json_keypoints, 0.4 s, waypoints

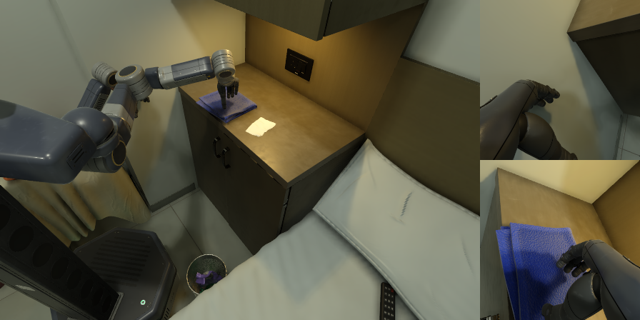R 545 -442 856, 2 0 -100, 99 11 2, 59, tips 15 10 125, 21 84 126, 4 84 125, -12 83 121, -28 84 109. L 530 -74 799, 0 0 -100, -100 0 0, 96, tips 15 12 123, 21 -106 124, 4 -106 125, -13 -107 122, -28 -104 102. Camera -321 -631 1417, 69 10 -72, 14 -99 0
{"right": {"points": [543.0, -441.5, 976.4, 505.6, -446.1, 855.8, 584.1, -437.8, 857.0], "thumb": [15.4, 10.4, 124.6], "index": [20.9, 84.5, 125.9], "middle": [3.6, 84.2, 125.3], "ring": [-12.3, 83.3, 121.2], "little": [-27.6, 83.8, 109.2]}, "left": {"points": [529.5, -74.1, 919.4, 471.8, -74.4, 799.2, 587.8, -74.1, 799.5], "thumb": [15.1, 12.2, 123.0], "index": [21.0, -105.8, 124.2], "middle": [4.0, -106.3, 125.3], "ring": [-12.5, -106.8, 121.6], "little": [-27.9, -104.0, 102.4]}}

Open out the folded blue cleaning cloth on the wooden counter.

{"right": {"points": [521.0, -447.5, 984.2, 487.5, -461.3, 863.6, 558.1, -432.7, 864.8], "thumb": [15.0, 11.5, 124.4], "index": [20.9, 82.2, 125.0], "middle": [3.9, 81.6, 125.0], "ring": [-12.3, 82.5, 121.4], "little": [-27.7, 84.2, 109.3]}, "left": {"points": [529.7, -74.1, 919.2, 472.1, -74.4, 799.1, 588.1, -74.1, 799.4], "thumb": [15.0, 12.0, 123.1], "index": [21.1, -105.6, 124.2], "middle": [4.0, -106.2, 125.3], "ring": [-12.6, -106.9, 121.5], "little": [-28.4, -104.7, 102.2]}}
